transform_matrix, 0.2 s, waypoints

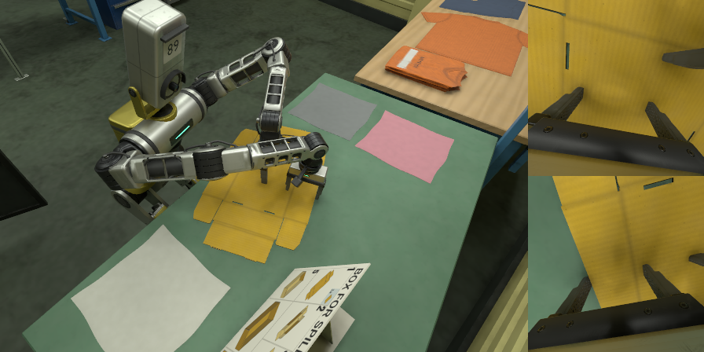R 524 62 835, -5 0 -100, -99 -14 5, 91. L 384 102 835, 2 0 -100, 13 -99 0, 110. Base. Camera 674 -552 1622, -28 59 -76, 89 45 2
right matrix: 0.138 -0.989 -0.047 0.524 -0.990 -0.138 -0.005 0.062 -0.002 0.047 -0.999 0.835; gripper: 0.091
left matrix: 0.992 0.127 0.024 0.384 0.127 -0.992 0.002 0.102 0.024 0.001 -1.000 0.835; gripper: 0.110
base: 0.000 0.000 0.000

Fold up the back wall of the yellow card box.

right matrix: 0.138 -0.989 -0.048 0.522 -0.990 -0.138 -0.005 0.062 -0.002 0.048 -0.999 0.835
left matrix: 0.992 0.128 0.004 0.378 0.128 -0.992 -0.008 0.103 0.003 0.008 -1.000 0.821
